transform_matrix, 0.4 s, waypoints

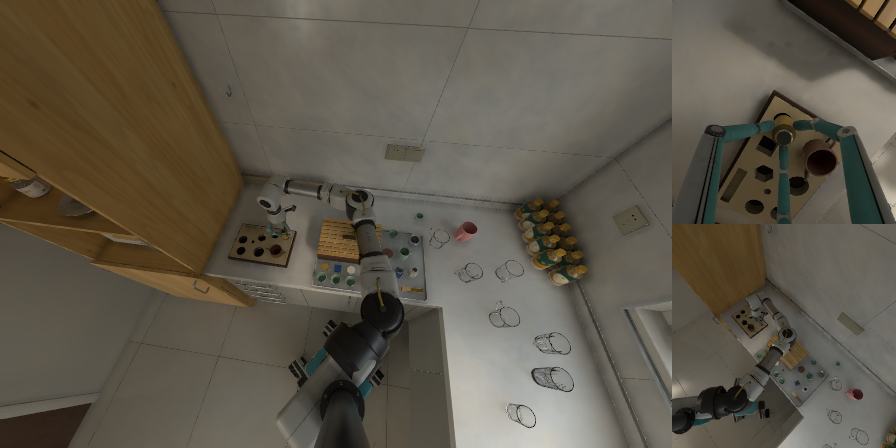R 620 -263 79, 0 0 -100, -59 80 0, 31, tips 0 -22 199, 19 11 199, -20 11 199. Base. Head -46 59. Camera 53 -58 1072, 36 -37 -86, -72 -70 0
matrix: -0.805 -0.594 -0.004 0.620 -0.594 0.805 0.000 -0.263 0.003 0.002 -1.000 0.079; gripper: 0.031; thumb: 0.000 -0.022 0.199; index: 0.019 0.011 0.199; middle: -0.020 0.011 0.199
base: 0.000 0.000 0.000
head: -0.799 1.026

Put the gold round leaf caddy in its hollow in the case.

matrix: -0.805 -0.594 -0.011 0.620 -0.594 0.805 0.007 -0.266 0.005 0.012 -1.000 0.075; gripper: 0.016; thumb: 0.000 -0.011 0.196; index: 0.003 0.002 0.194; middle: -0.005 0.002 0.194
